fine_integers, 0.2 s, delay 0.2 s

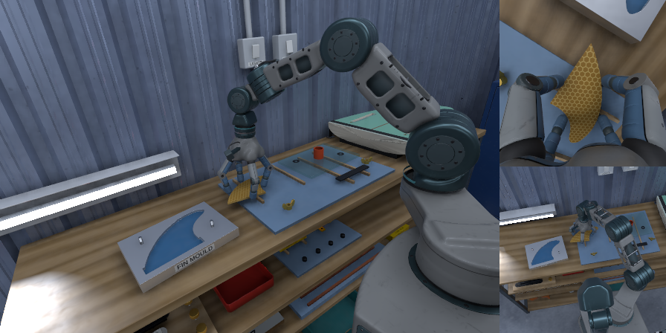R 595 23 39, 2 9 -100, 93 -36 -1, 93, tips 0 -56 158, 56 0 157, 0 56 157, -56 0 157. Base. Camera 27 457 445, 70 -56 -43, -66 -75 -10
59514,2347,3936,-25422,-17396,-997,9266,0,-5592,15767,5635,0,15715,0,5574,15719,-5596,0,15742,0,0,0

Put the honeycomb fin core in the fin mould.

59470,2316,4009,-25274,-17294,-1170,7492,0,-4744,15691,4537,0,15644,0,4507,15651,-4556,0,15681,4,0,4
